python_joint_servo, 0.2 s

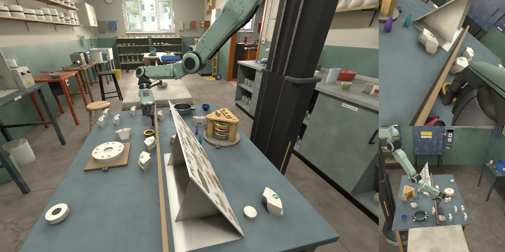R joints 39 35 47 29 -106 -127, 523 -254 60, 0 0 -100, -1 100 0, 17, tips 23 31 128, 23 82 131, 8 52 89, -13 49 80. Torso joints 768. Base. Camera 502 692 501, -19 -86 -48, -98 22 -1
arm.servo_j([0.683, 0.613, 0.825, 0.504, -1.849, -2.225])
arm.gripper.move(0.017)
arm.move_thumb(0.023, 0.031, 0.128)
arm.move_index(0.023, 0.082, 0.131)
arm.move_middle(0.008, 0.052, 0.089)
arm.move_ring(-0.013, 0.049, 0.080)
torso.move(0.768)
base.move(0.000, 0.000, 0.000)

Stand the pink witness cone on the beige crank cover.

arm.servo_j([0.681, 0.643, 0.709, 0.495, -1.772, -2.265])
arm.gripper.move(0.012)
arm.move_thumb(0.023, 0.034, 0.128)
arm.move_index(0.023, 0.080, 0.131)
arm.move_ring(-0.013, 0.048, 0.080)
